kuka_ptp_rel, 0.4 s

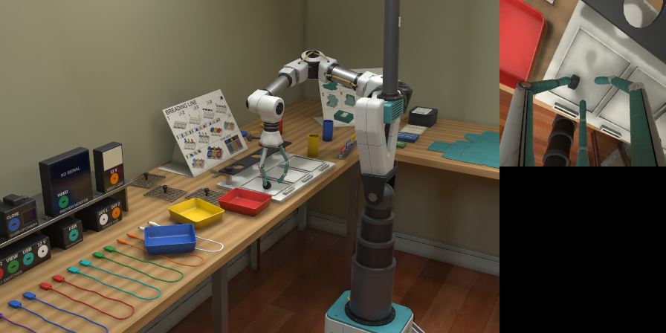R joints 106 12 -108 101 -81 73 -4, 410 88 898, 1 0 -100, -1 -100 0, 56, tips 0 -34 199, 29 17 199, -30 18 199. Torso joints 323. Base. Camera -685 2014 1794, 49 -80 -35, -85 -53 0

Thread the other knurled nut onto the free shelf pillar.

PTP_REL {A1 0.03, A2 0.23, A3 0.00, A4 0.13, A5 -0.01, A6 0.03, A7 -0.10}
GRIP(56.6)
